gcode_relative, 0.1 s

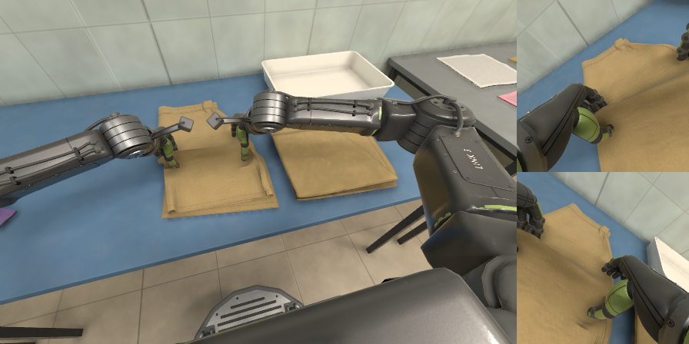R 528 -71 813, 6 14 -99, 100 6 7, 80, tips 15 1 125, 21 96 125, 4 96 125, -12 94 122, -28 94 107. L 537 119 799, 6 -10 -99, -99 -11 -5, 37, tips 15 -21 124, 21 -73 125, 4 -73 125, -13 -68 122, -28 -69 109. Base. Head -14 52. Camera 95 -18 1240, 60 -15 -79, -24 -97 0

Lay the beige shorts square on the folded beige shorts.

T1 G91 G1 X1.5 Y0.7 Z-0.1 A-0.1 B0.2 C-0.7 S70.6
